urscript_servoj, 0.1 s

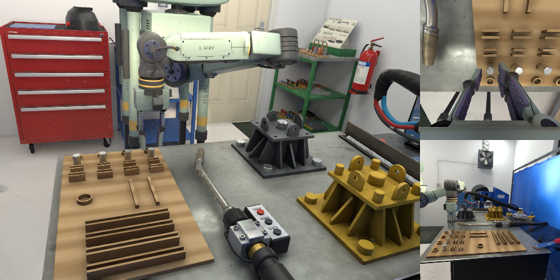R joints -43 108 75 138 68 86 -96, 491 -155 74, 0 0 -100, -1 -100 0, 33. Torso joints 592. Base. Camera 1265 -314 432, -84 36 -40, 36 93 8
servoj([-0.7495, 1.8766, 1.3127, 2.4065, 1.1821, 1.5091, -1.6768])
rq_move(185)
set_torso([0.592])
set_base([0.000, 0.000, 0.0000])

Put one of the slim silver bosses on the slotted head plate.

servoj([-0.7461, 1.8668, 1.3473, 2.4202, 1.2149, 1.4901, -1.6849])
set_base([0.000, 0.000, 0.0001])
